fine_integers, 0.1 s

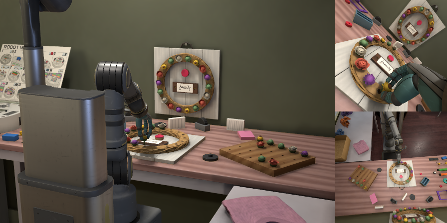R 444 103 856, 0 0 -100, 100 -5 0, 21, tips 13 22 104, 20 56 105, 5 55 105. Base. Camera -1025 -683 1381, 88 41 -25, 42 -91 0
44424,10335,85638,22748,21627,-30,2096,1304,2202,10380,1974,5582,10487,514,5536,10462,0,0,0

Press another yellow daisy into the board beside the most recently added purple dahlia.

44555,10251,84117,22754,21623,-39,508,1504,4302,9680,1874,4482,10187,514,4435,10062,14,-2,0
